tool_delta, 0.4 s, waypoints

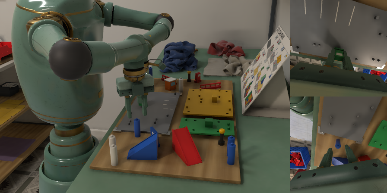R -45 439 929, 1 100 0, 96 -1 27, 40. L -36 485 1155, -1 100 0, -22 0 -98, 23. Base. Camera 1338, -2 38 92, 100 4 0

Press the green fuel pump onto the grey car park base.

R500500500 L500500516500501500477 B500500500
